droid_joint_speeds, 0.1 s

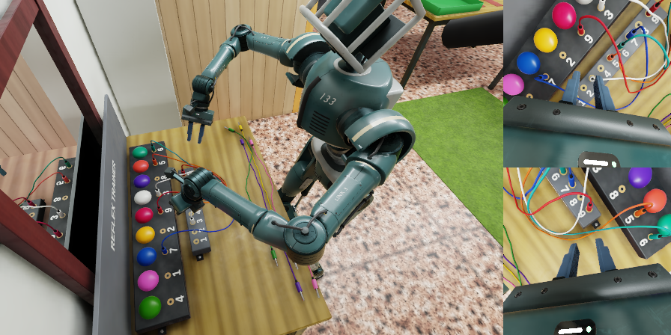R joints 78 63 -91 112 -102 55 -17, 477 -216 150, 31 32 -90, 90 -40 17, 30. L joints 80 34 -89 89 -102 61 -6, 559 86 155, 28 -31 -91, -87 -48 -11, 25. Torso joints 442. Base. Camera 511 611 930, -20 -61 -76, -96 29 2

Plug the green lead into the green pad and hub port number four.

[0.23, 0.21, -0.04, 0.39, -0.10, 0.68, -0.21, 0.73, 0.26, 0.23, -0.14, 0.56, 0.02, 0.65, 0.06, 0.77, 0.000, 0.000, 0.000, 0.00]
